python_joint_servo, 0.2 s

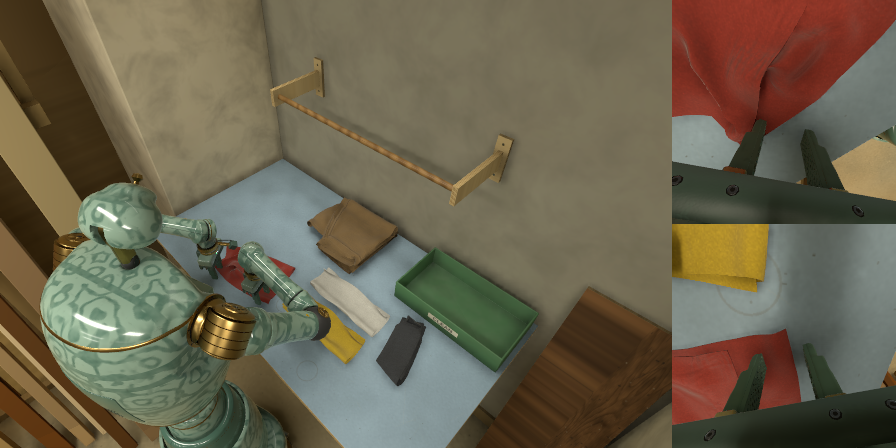R joints 48 20 -67 112 98 -135 36, 358 -57 23, 0 -1 -100, -100 -1 0, 42. L joints 64 41 -84 117 96 -107 39, 375 154 23, 0 1 -100, -94 -33 -1, 40. Torso joints 350. Base. Camera -227 -674 1158, 62 34 -70, 46 -89 -2
right.servo_j([0.836, 0.352, -1.177, 1.949, 1.715, -2.360, 0.623])
right.gripper.move(0.042)
left.servo_j([1.120, 0.709, -1.460, 2.042, 1.668, -1.870, 0.678])
left.gripper.move(0.040)
torso.move(0.350)
base.move(0.000, 0.000, 0.000)

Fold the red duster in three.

right.servo_j([0.831, 0.353, -1.175, 1.946, 1.707, -2.357, 0.615])
left.servo_j([1.116, 0.710, -1.460, 2.041, 1.664, -1.868, 0.676])
